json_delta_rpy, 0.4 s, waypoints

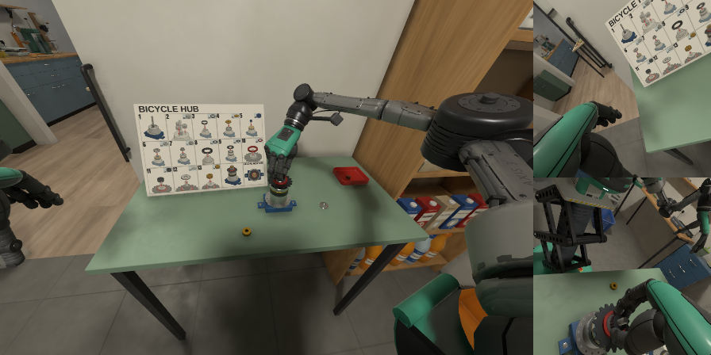R 510 -271 133, 0 -1 -100, -44 90 0, 17, tips 15 30 124, 24 62 125, 6 63 125, -10 43 56, -22 41 50. L 451 213 194, 0 0 -100, -100 0 0, 96, tips 15 12 123, 21 -106 124, 4 -106 125, -13 -107 122, -28 -104 102. Base. Camera 143 -37 447, 71 -36 -61, -41 -91 6

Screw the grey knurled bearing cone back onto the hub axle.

{"right": {"position": {"x": -2.0, "y": 0.4, "z": -0.5}, "rotation": {"roll": 0.1, "pitch": -0.4, "yaw": -52.3}, "grip": 0.02, "thumb": {"thumb_x": 2.6, "thumb_y": 19.4, "thumb_z": -6.3}, "index": {"index_x": -2.0, "index_y": -10.0, "index_z": -3.1}, "middle": {"middle_x": -0.5, "middle_y": -8.8, "middle_z": -4.2}, "ring": {"ring_x": 0.1, "ring_y": -0.5, "ring_z": 0.5}, "little": {"little_x": 0.7, "little_y": -0.8, "little_z": 0.7}}, "left": {"position": {"x": 0.1, "y": -0.1, "z": 0.4}, "rotation": {"roll": 0.0, "pitch": -0.1, "yaw": 0.0}}}
